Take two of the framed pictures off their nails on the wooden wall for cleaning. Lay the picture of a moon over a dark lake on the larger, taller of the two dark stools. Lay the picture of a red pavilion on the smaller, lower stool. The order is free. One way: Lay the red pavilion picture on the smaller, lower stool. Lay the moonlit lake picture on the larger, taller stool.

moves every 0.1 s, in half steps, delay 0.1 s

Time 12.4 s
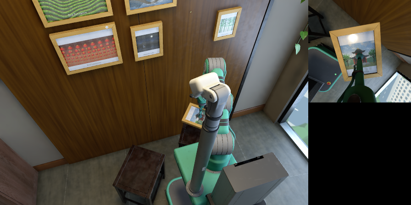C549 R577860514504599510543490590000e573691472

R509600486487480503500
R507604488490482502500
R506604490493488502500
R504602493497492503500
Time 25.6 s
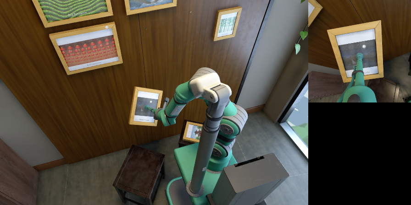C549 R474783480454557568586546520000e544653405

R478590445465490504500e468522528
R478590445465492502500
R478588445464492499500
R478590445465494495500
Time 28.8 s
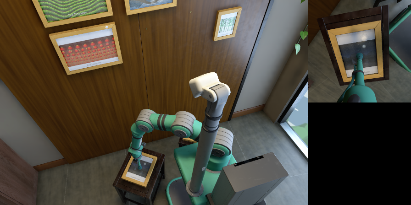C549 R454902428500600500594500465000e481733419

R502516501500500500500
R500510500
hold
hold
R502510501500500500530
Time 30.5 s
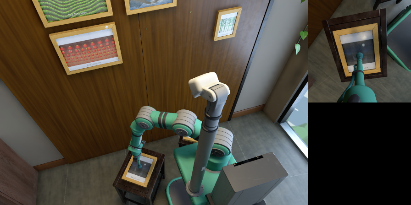C549 R455893428499600500594501465040e482725418

R500436500
R502452501
R503468500
R501484498
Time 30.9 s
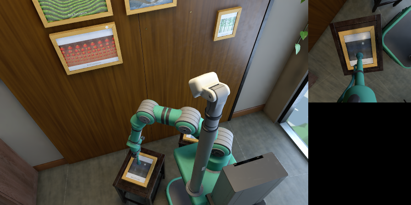C549 R454879428499600500594501465040e485712418

R500492500
hold
hold
hold
hold
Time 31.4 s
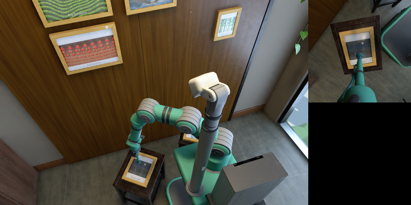C549 R455878428500600500594500465040e485710417

R501498498
R500498497
hold
hold
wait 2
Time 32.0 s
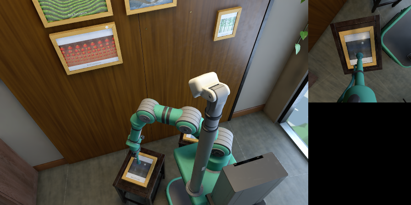C549 R454878428500600500594500465040e485710417

hold
hold
hold
hold
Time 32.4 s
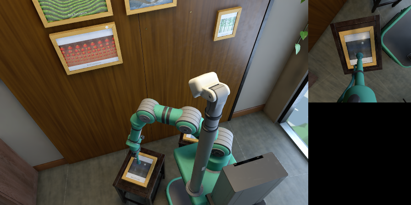C549 R454878428500600500594500465040e485710417

hold
hold
hold
hold
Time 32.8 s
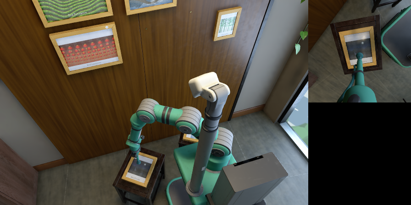C549 R454878428500600500594500465040e485710417

done
